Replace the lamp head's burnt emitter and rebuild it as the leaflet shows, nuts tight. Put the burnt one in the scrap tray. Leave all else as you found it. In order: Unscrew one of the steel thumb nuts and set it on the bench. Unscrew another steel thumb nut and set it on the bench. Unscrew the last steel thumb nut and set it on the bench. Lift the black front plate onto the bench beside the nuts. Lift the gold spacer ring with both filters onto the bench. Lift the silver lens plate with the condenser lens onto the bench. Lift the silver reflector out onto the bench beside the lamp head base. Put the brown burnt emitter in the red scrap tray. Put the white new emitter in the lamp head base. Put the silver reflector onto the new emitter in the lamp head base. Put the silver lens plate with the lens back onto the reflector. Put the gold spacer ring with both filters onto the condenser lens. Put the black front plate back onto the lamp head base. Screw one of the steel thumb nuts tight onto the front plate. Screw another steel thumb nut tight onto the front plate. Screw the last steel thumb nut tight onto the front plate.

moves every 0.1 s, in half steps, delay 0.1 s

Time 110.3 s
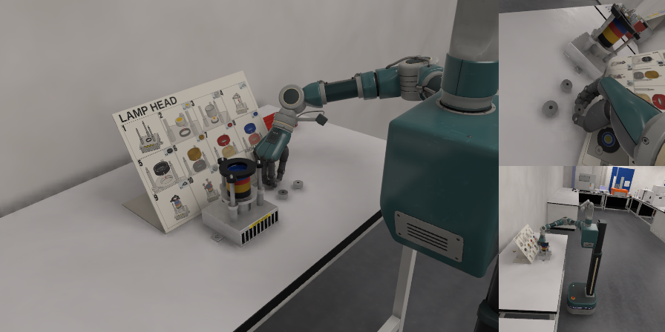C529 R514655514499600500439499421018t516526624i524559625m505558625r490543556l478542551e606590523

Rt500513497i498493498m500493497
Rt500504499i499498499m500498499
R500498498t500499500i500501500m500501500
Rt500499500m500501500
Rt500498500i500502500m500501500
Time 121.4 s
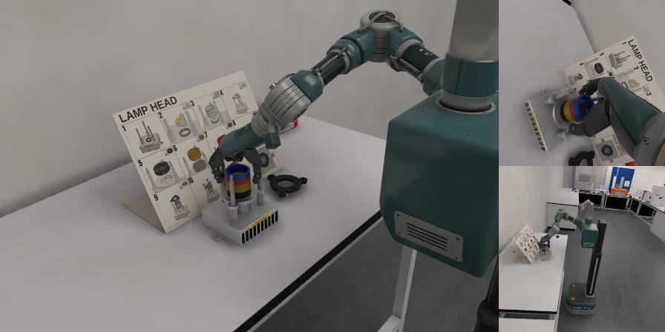C529 R492628472499598518401496514066t515507624i523587626m506587625r490540566l479539560e577560516

R500498498
hold
R500500498t500505500i500496500m500495500
R500502498
Rt500505500i500496500m500495500
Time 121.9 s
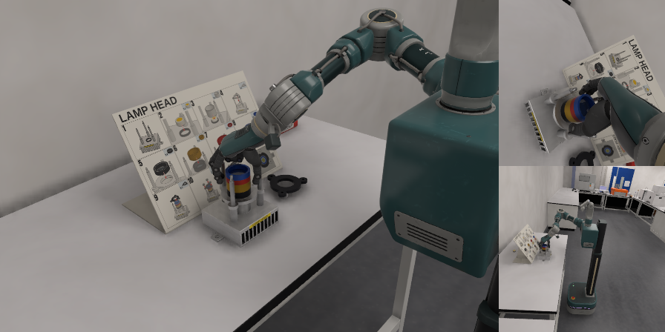C529 R492628472499598518401496514061t515509624i523585626m506585625r490540566l479539560e577560516

R500502498t500504500i500496500m500495500
Rt500504500i500495500m500495500
R500500498t500499500i500495500m500495500
Ri500495500m501500500
Rt500501500i500499500m500499500
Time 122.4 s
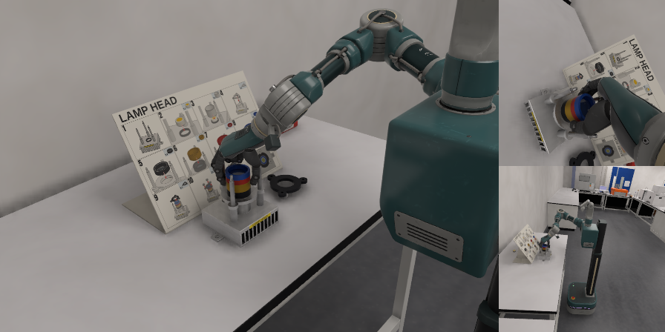C529 R492629472499598518401496514053t515511624i524578626m506578625r490540566l479539560e577560516

Rt501510499i500498499m500497499r500500499l500500499
Rt501518498i500494499m500492498r500500497l501500497
Rt501522497i499491499m500490498
R500494498t501520497r500500497l501501497
R500476496t501521496i499489498m500488497r500500497l501500497
R500452496r500500497l500500498
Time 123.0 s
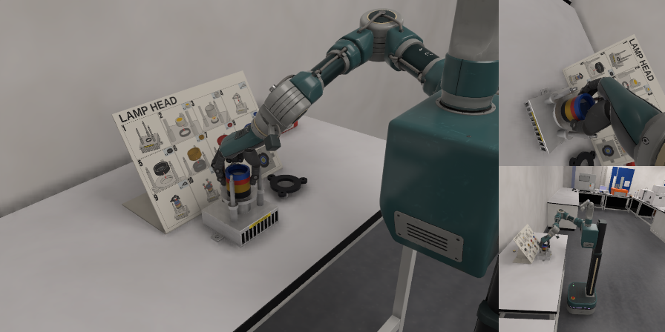C529 R492628472499598518401496514048t515514624i524578625m506577625r490540562l479540556e577560516

R500430496r500500497l500500498
R500422496
R495420493i499490499r500501497l500501498
R488428485500498500500e500460486
R474454471500496500500
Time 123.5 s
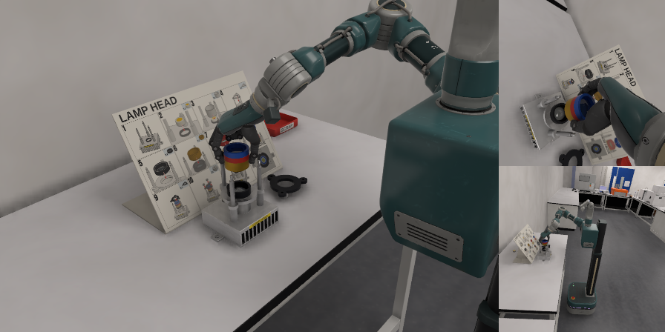C529 R492611472499598518401496514048t515514624i524577625m507577625r490541558l479540553e579550513

R459486457500494500500m499489497r500501499l500501499
R443520442500492498500
R434542435500490500500
R431552430500488502500r499501499l500501499e417526460
R431556428500486502500e420530457
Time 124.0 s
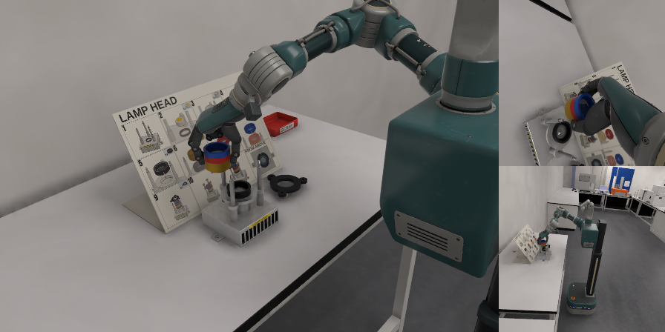C529 R479613460498598517400497508048t515514624i524577625m506577625r490542557l478541552e562552506

R433560429500484502500e424540457
R438568437500484502500e431548458
R447578448500486502500e441554463
R459588457500488502500e452562469
R472598469500488500500e463568476
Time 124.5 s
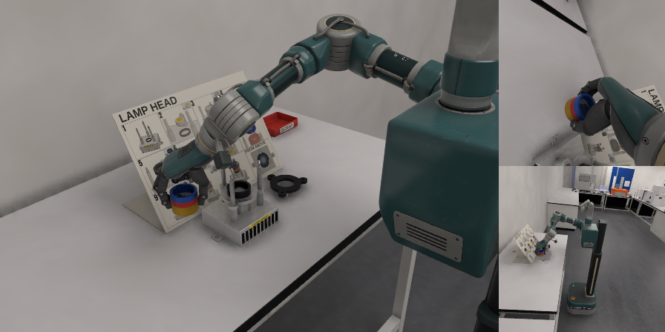C529 R463630444496598517400496495048t515514624i524577625m506577625r490542556l478542551e546564495

R483600480498490502500e476568487
R493584491498494502500e487556493
R500562496500496502500e494540497
R502532498
hold
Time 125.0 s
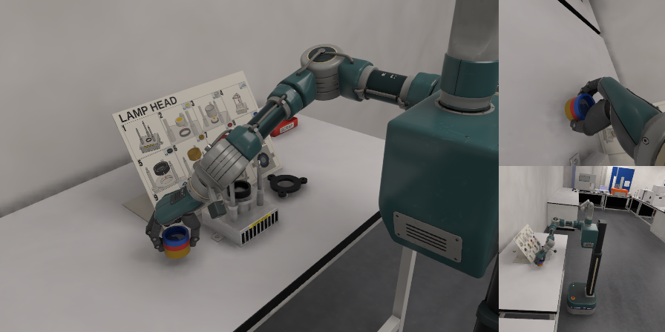C529 R460650441494598517401496488048t515514624i524577625m506577625r490542556l478542551e542576493

hold
hold
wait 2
R502498502
hold
R502498500
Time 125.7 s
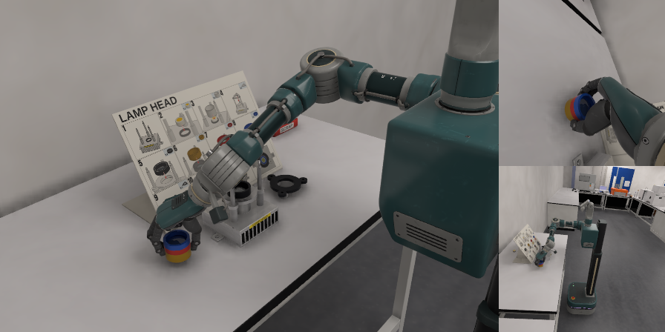C529 R460651441494598517401496488048t515514624i524577625m506577625r490542556l478542551e542576493

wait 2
R502510498498500500500
R502520498
R502518500498500498500
Ri498489498m501489497
R502500498
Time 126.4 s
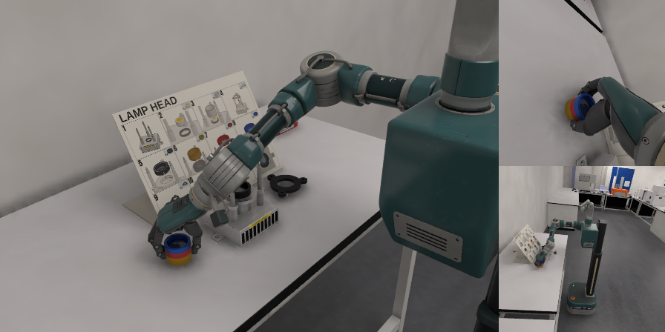C529 R460654441494599515401496488048t515514624i524577625m506577625r490542556l478542551e542578493

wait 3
Rt501516498i499492499m500492498
Rt500505500i500497500m500497500
R500498498t500499500i500501500m500501500
Rt500499500i500501500m500501500
Rt500499500i500502500m500502500
R502496498t500499500i500502500m500502500
R502476498t500495500i500506500m500506500r500499501l500499501
